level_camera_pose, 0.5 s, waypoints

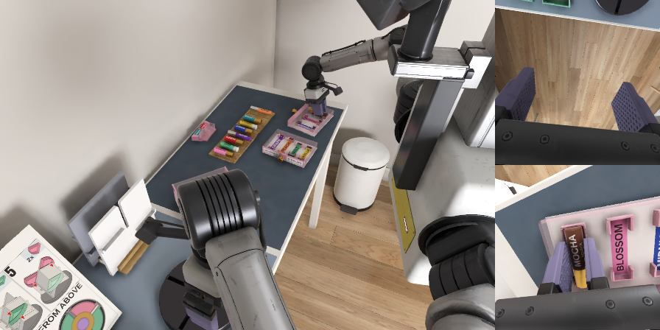R 273 806 1169, 24 96 -17, -59 0 -81, 18. L -40 469 248, -2 100 0, 47 1 88, 94. Base. Camera 834, -1 68 73, 100 1 0
R568702542524596483441500419018 L490617312498600500547501588094 B500500500

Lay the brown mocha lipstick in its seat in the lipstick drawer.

R568702542524596483441500419033
